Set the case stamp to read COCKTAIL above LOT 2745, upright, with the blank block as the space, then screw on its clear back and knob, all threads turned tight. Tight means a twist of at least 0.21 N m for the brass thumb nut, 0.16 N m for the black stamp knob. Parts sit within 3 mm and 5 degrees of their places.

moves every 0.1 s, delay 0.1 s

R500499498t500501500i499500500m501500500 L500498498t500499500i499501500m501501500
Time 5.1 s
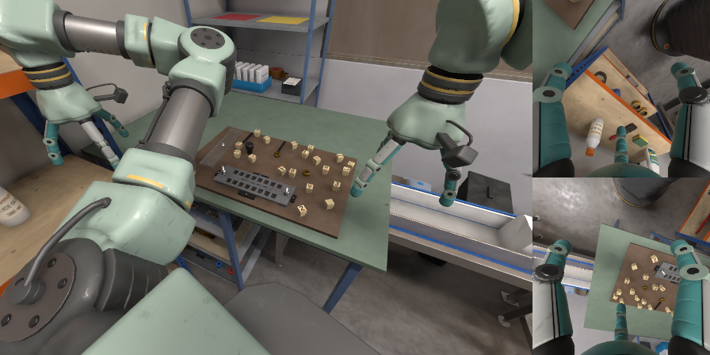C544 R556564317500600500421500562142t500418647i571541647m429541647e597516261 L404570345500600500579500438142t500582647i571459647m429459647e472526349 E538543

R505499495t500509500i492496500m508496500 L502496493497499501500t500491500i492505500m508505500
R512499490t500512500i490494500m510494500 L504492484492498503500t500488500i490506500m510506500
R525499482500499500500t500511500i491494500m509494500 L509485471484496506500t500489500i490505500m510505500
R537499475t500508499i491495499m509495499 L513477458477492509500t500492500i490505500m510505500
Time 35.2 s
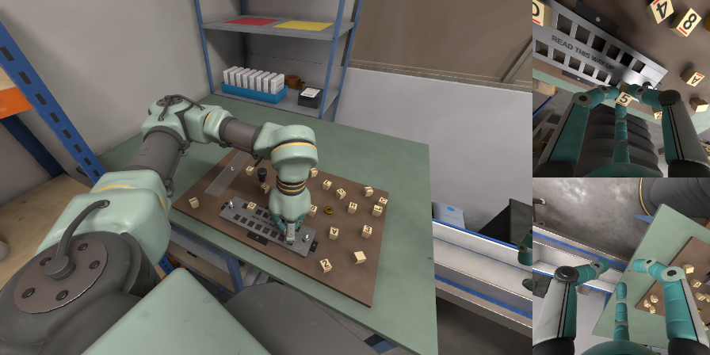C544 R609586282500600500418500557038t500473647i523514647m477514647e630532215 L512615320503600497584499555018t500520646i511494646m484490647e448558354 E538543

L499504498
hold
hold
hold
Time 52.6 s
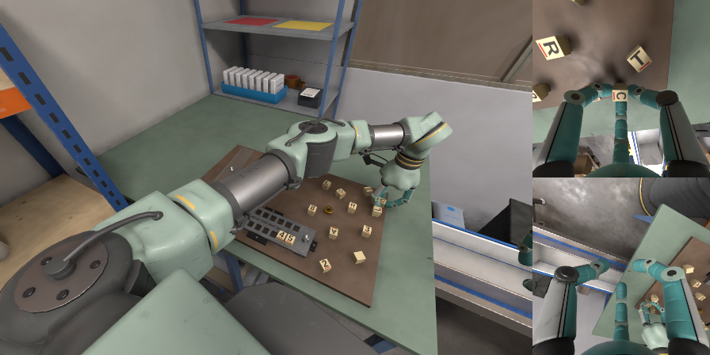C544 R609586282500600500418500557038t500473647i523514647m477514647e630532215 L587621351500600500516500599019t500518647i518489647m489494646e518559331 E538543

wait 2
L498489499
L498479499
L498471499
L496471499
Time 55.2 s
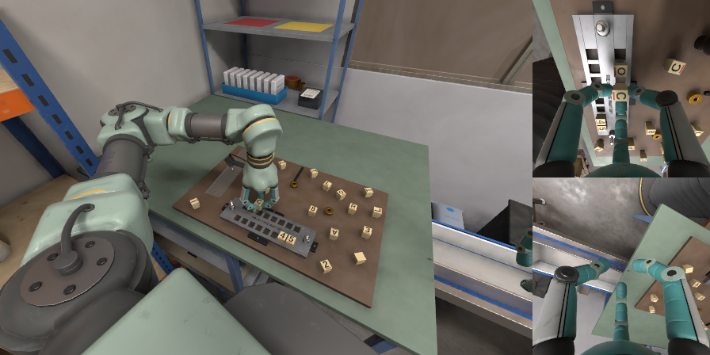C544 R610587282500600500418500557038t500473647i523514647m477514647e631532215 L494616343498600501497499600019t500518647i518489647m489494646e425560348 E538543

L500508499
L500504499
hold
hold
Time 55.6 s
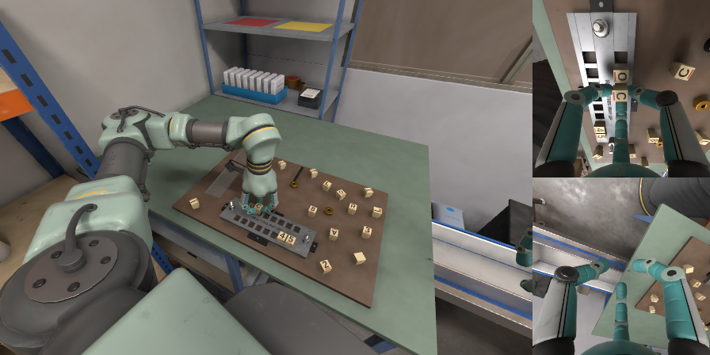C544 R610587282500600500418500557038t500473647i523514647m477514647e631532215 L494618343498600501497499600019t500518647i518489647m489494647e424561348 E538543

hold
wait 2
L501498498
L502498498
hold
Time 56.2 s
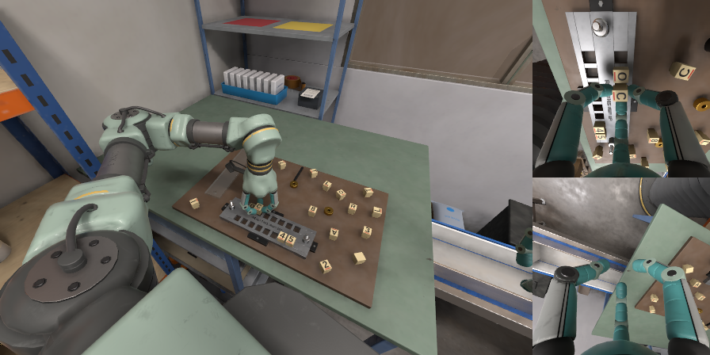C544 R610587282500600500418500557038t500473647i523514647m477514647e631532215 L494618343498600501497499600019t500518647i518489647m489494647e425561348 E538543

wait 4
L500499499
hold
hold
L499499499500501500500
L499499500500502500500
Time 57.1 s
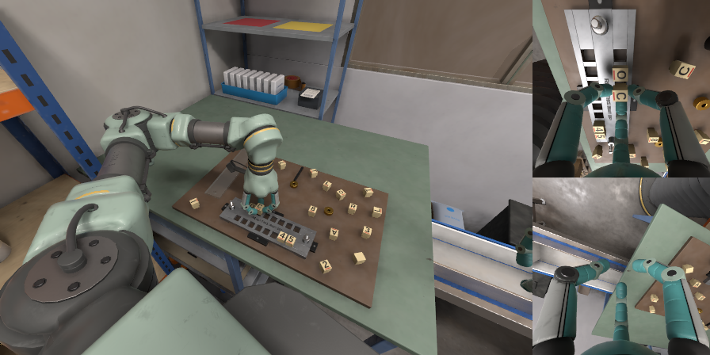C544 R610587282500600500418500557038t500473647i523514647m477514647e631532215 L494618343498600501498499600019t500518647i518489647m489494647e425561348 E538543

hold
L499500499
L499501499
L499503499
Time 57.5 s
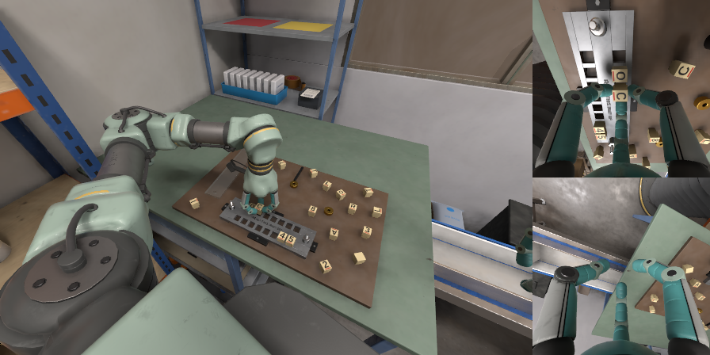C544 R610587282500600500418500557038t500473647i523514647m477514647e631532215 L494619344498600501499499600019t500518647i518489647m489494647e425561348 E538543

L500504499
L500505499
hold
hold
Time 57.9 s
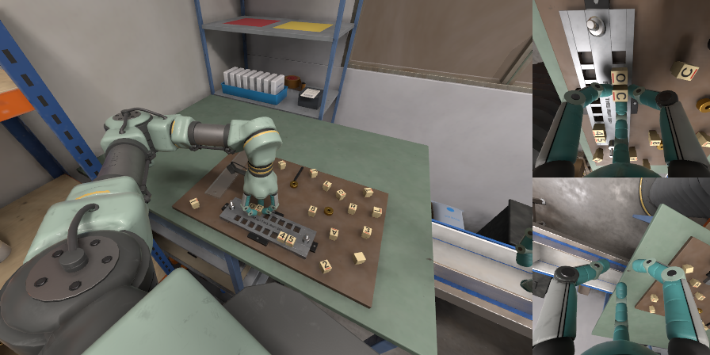C544 R610587282500600500418500557038t500473647i523514647m477514647e631532215 L494620344498600501499499600019t500518647i518489647m489494646e425562348 E538543

hold
hold
L499501498
L499503498t500497498i497503498m502501499
Lt500499500i499501500m501500500
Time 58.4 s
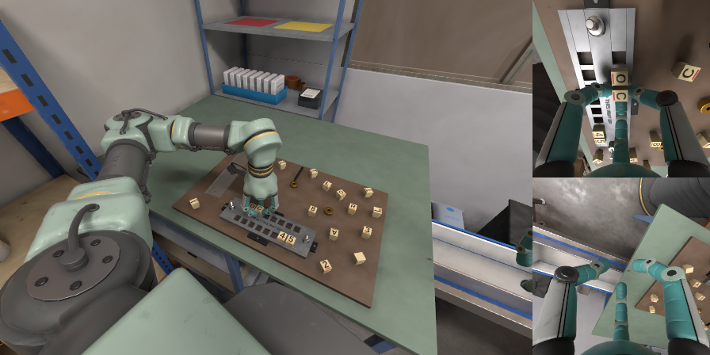C544 R610587282500600500418500557038t500473647i523514647m477514647e631532215 L494621343498600501499499600019t500518647i518489647m489494646e425562348 E538543

Lt500501500i501500500m499500500
L500498499t500502500i502499500m498499500
L500496499t500503500i503498500m497498500
L500488499t500504500i504498500m496497500
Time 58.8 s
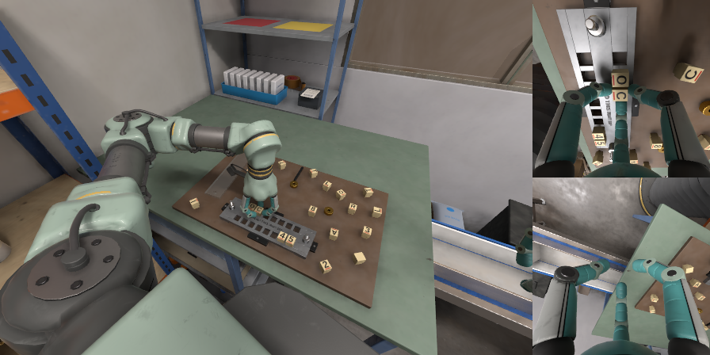C544 R610587282500600500418500557038t500473647i523514647m477514647e631532215 L494621343498600501499499600025t500521647i521487647m487492647e425562348 E538543

L500480501500502500500t500505500i504498500m491495500
L501474511500507500500i502500500
L502474524499514500500i500501500m494497500
L505481543499524500500t500503500i501500500m496497500
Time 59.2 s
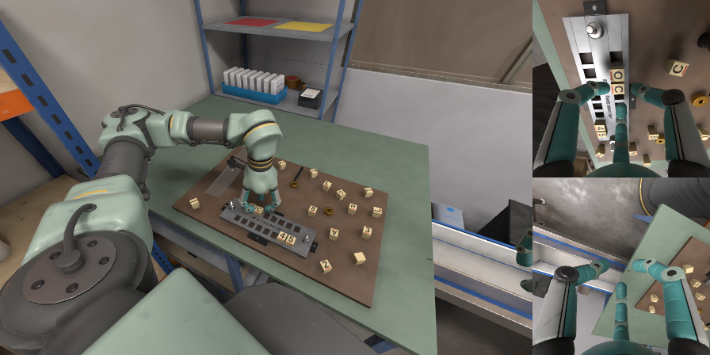C544 R610587282500600500418500557038t500473647i523514647m477514647e631532215 L494614347498600501506499600035t500525647i523487647m479488647e425559348 E538543

L508489559499534500500m497498500
L510496573500542500500
L510498581500546499500
L510499584500547499500
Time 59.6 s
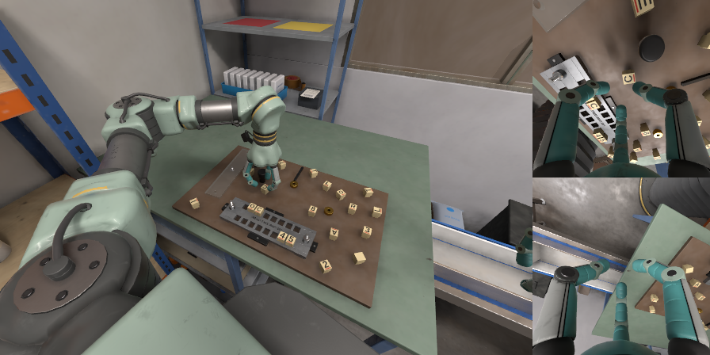C544 R610587282500600500418500557038t500473647i523514647m477514647e631532215 L498612374499600499554501584039t500528647i524486647m476486647e430554350 E538543

L509498583501547499500
L509498577501544499500
L508498570502541499500
L508499559501535499500
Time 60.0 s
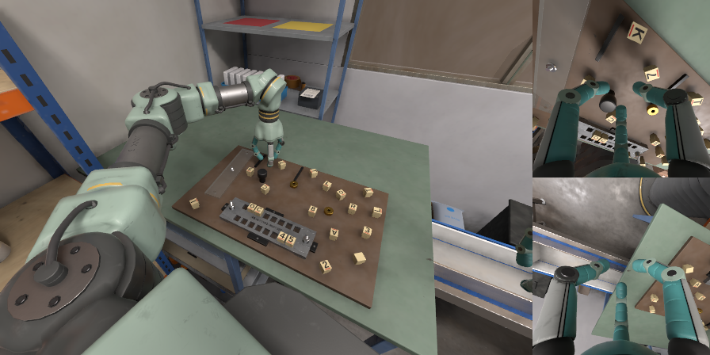C544 R609587282500600500418500557038t500473647i523514647m477514647e631532215 L501612400500600499589501546039t500528647i524486647m476486647e445551354 E538543

L506500547501528500500
L504503531502519500500
L502506515502510500500
L500507504
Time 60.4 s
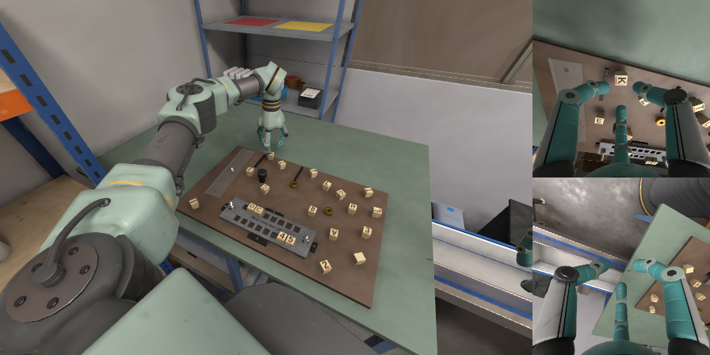C544 R609587282500600500418500557038t500473647i523514647m477514647e630532214 L502613411500600499596500527039t500528647i524486647m476486647e459551354 E538543

hold
hold
hold
hold
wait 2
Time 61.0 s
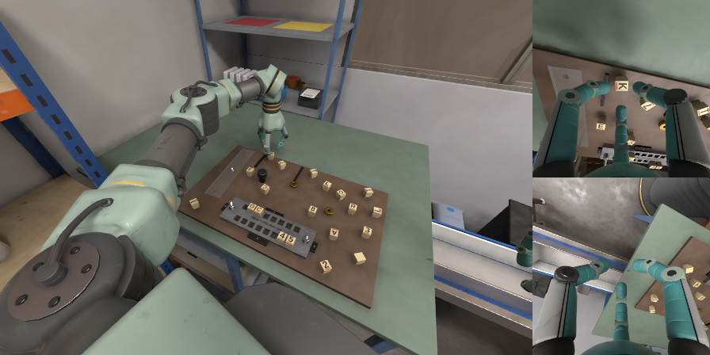C544 R609587282500600500418500557038t500473647i523514647m477514647e630532214 L502615411500600500597500526039t500528647i524486647m476486647e459551354 E538543

L500498497
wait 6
L499502498
L499506498
L499511498
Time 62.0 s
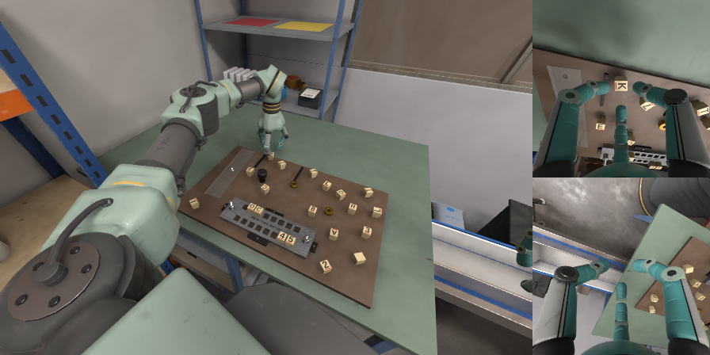C544 R609587282500600500418500557038t500473647i523514647m477514647e631532215 L502616411500600500597500526039t500528647i524486647m476486647e459552354 E538543

L499514498t500495500i496503500m503502500
L500515498t500494500i495503500m504503500
L500514498t500494500i495503500
L500508498t500494500i495503500m504502500
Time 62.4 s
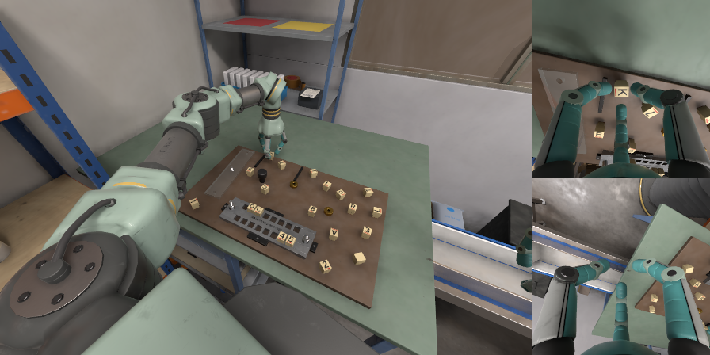C544 R609587282500600500418500557038t500473647i523514647m477514647e631532214 L502621411500600500597500526030t500522647i520489647m480488647e460555354 E538543

Lt500494500i495503500m504502500
Lt500499500i497501500m504502500
L499499498t500500499i499500499m504502500
Lm504503500
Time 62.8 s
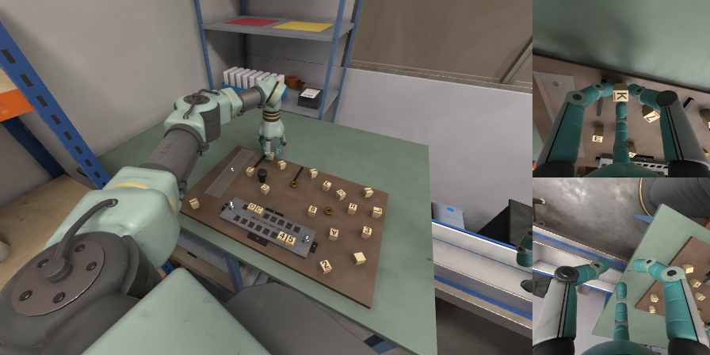C544 R609587282500600500418500557038t500473647i523514647m477514647e631532215 L502622411500600500597500526024t500520647i518489648m484491647e460556355 E538543

Li500501499m504503500
Lm505503500
Lm505502500
Lm505502500
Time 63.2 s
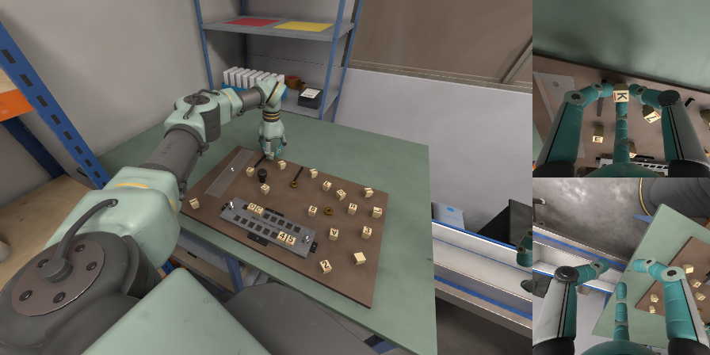C544 R609587282500600500418500557038t500473647i523514647m477514647e631532215 L502622411500600500597500526021t500520647i518489647m489493647e460556354 E538543

Lt500497499i496503498m503502498
Lt500496498i494503497m503502497
Lt500495499i494503498
hold
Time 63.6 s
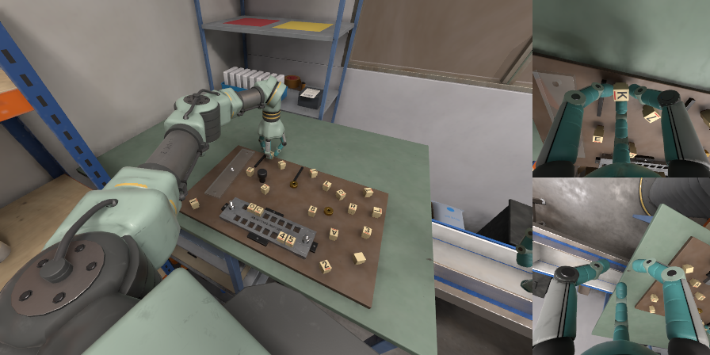C544 R609587282500600500418500557038t500473647i523514647m477514647e631532214 L502622411500600500597500526018t500519646i517489646m490494646e460556354 E538543

Lt500496499i496504499m503502499
hold
hold
L499485498
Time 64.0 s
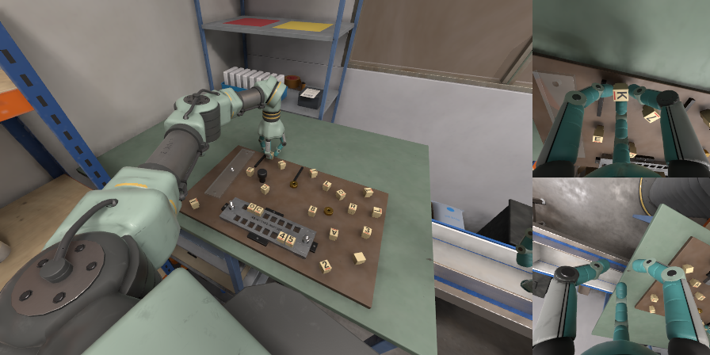C544 R609587282500600500418500557038t500473647i523514647m477514647e631532215 L502622411500600500597500526018t500519647i517489647m490494646e460556354 E538543

L499472496500499500500
L499460488500495500500
L499460476500489500500
L498471461501481500500
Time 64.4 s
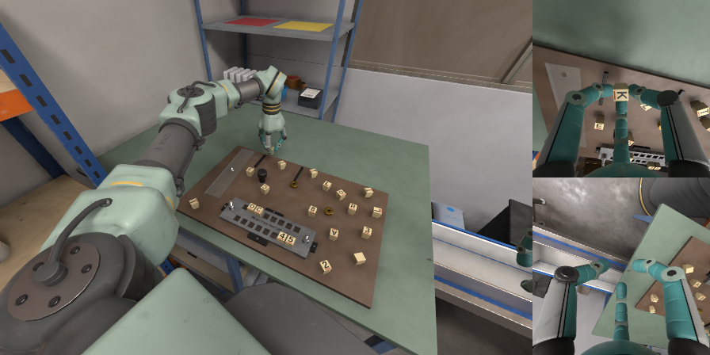C544 R609587282500600500418500557038t500473647i523514647m477514647e630532214 L502610407500600500594500534018t500519647i517489647m490494646e455550354 E538543

L497485448501474501500
L496495436501467501500
L496498429501463501500
L497499425501461500500
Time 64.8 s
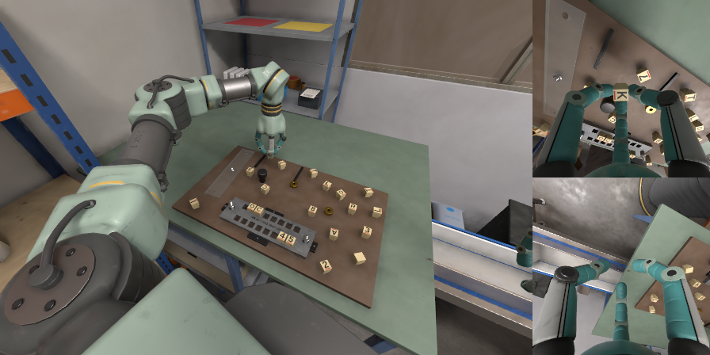C544 R609587282500600500418500557038t500473647i523514647m477514647e631532215 L501608386499600502575500567018t500519647i517489647m490494646e440549353 E538543

L497499423501460500500
L497499423501460500500
L497499424501460500500
L497499427501462500500
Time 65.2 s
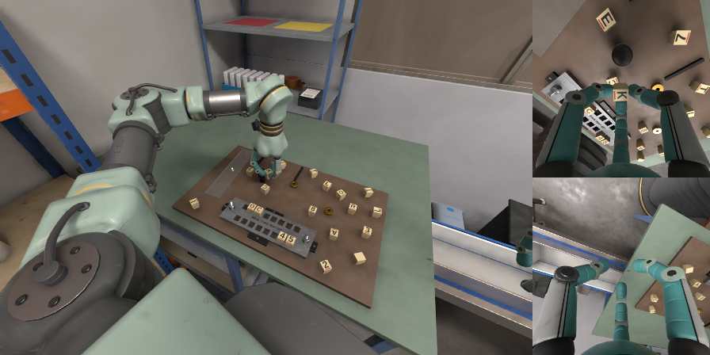C544 R609587282500600500418500557038t500473647i523514647m477514647e631532215 L500608360498600504536497593018t500519647i517489647m490494646e432552351 E538543

L497500432501464500500i496505498m502502499
L497506443501471500500
L498513456500478500500
L499518473500486500500
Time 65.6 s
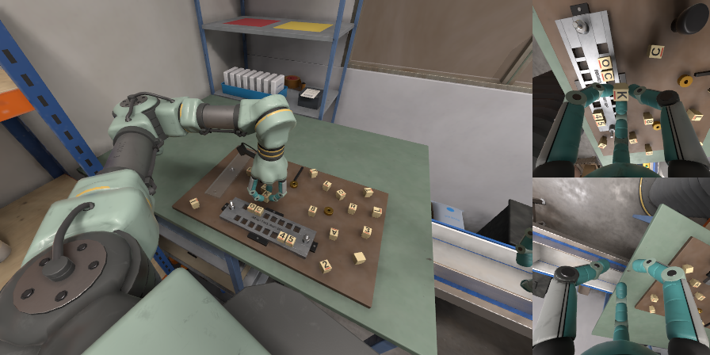C544 R610587282500600500418500557038t500473647i523514647m477514647e631532215 L499610343496600505506495600018t500519647i517490647m490494646e432556351 E538543

L500520487
L500518496
L499515499
L499509499
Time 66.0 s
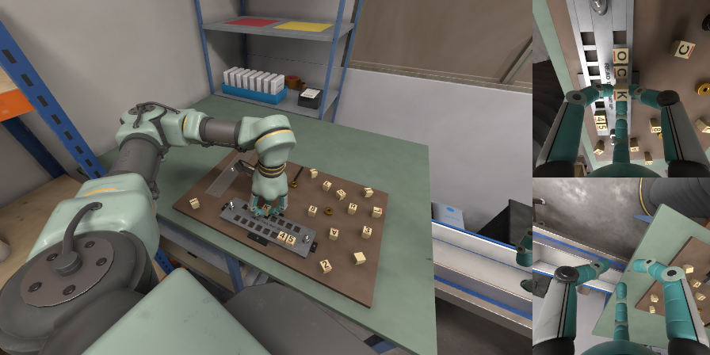C544 R610587282500600500418500557038t500473647i523514647m477514647e631532215 L499617340496600504500496600018t500519647i517490647m490494646e433560351 E538543

hold
hold
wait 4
L499499500
hold
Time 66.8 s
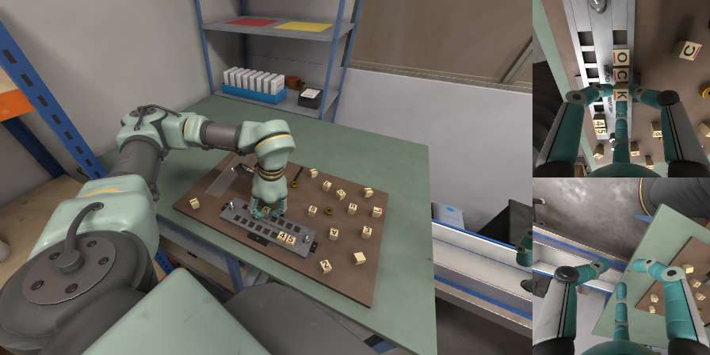C544 R610587282500600500418500557038t500473647i523514647m477514647e631532215 L499618340496600504500496600018t500519647i517490647m490494646e432561351 E538543

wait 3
L500498499
hold
hold
L501499499499499500500
L501499499499498500500
L501500499
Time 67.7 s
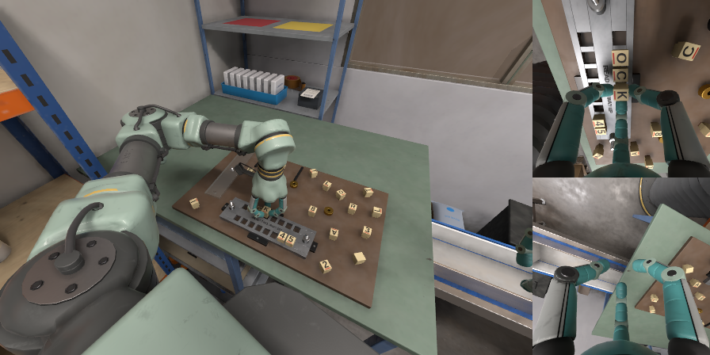C544 R610587282500600500418500557038t500473647i523514647m477514647e631532215 L499618340496600503499496600018t500519647i517490647m490494646e433561351 E538543

hold
L500501499
L500503499
L499505499
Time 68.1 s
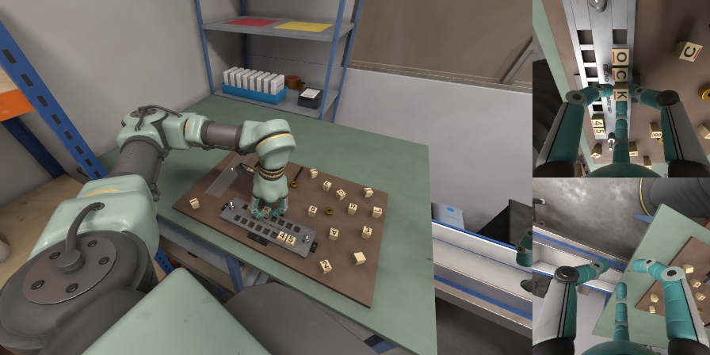C544 R610587282500600500418500557038t500473647i523514647m477514647e631532215 L500619340496600503498497600018t500519647i517490647m490494646e433562351 E538543

L499505499
L499503499
L500501499
hold
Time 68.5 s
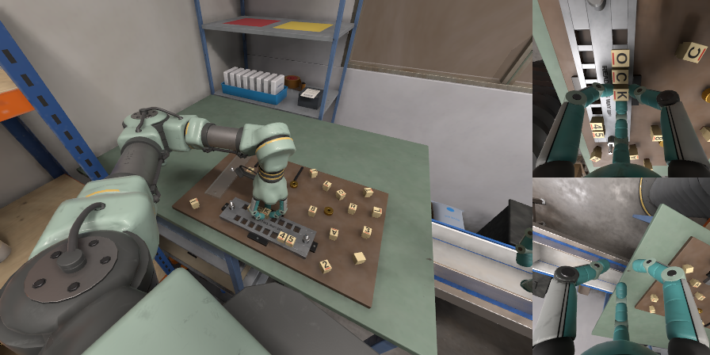C544 R610587282500600500418500557038t500473647i523514647m477514647e631532215 L499620340496600503498497600018t500519647i517490647m490494646e433563351 E538543

hold
hold
L500501498
L500503498t500497498i497503498m501501499
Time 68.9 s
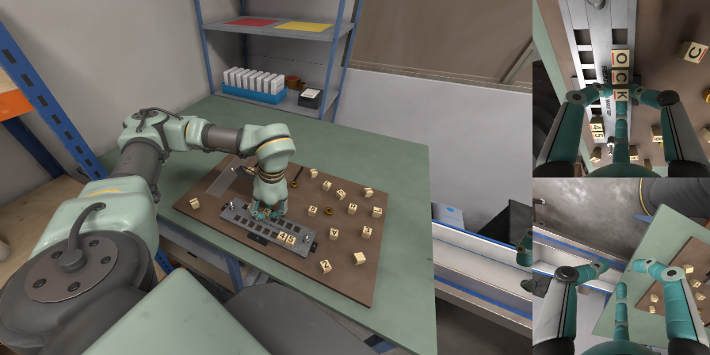C544 R610587282500600500418500557038t500473647i523514647m477514647e631532215 L500621340496600503498497600018t500519647i517490647m490494646e433563351 E538543

Lt500499500i499501500m501500500
L499500499t500501500i501500500m499500500
L499498499t500502500i502499500m498499500
L499495499t500503500i503498500m497498500
